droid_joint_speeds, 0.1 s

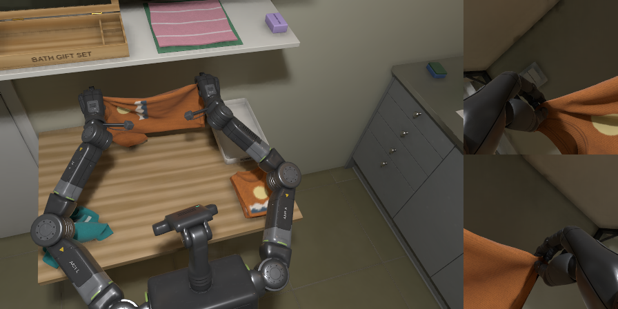R joints 126 30 -76 71 -148 51 -125, 816 -178 315, 78 0 -62, 62 0 78, 0, tips 16 47 121, 22 60 126, 5 58 125, -13 53 122, -28 55 109. L joints 125 31 -74 70 33 -50 52, 817 192 314, 78 0 -63, -63 0 -78, 0, tips 16 -45 122, 20 -59 125, 4 -59 125, -13 -53 122, -27 -56 109. Torso joints 85. Base. Camera -235 124 1244, 58 -26 -77, -31 -95 9

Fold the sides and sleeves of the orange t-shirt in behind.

[-0.01, 0.19, 0.00, 0.44, 0.17, 0.36, 0.07, 1.00, 0.000, 0.000, 0.000, 0.000, 0.000, 0.000, 0.000, 0.000, 0.000, 0.000, 0.000, 0.000, 0.000, 0.000, 0.000, 0.00, 0.20, -0.08, 0.47, 0.08, -0.28, 0.16, 1.00, 0.000, 0.000, 0.000, 0.000, 0.000, 0.000, 0.000, 0.000, 0.000, 0.000, 0.000, 0.000, 0.000, 0.000, 0.000, 0.002, 0.000, 0.000, 0.00]
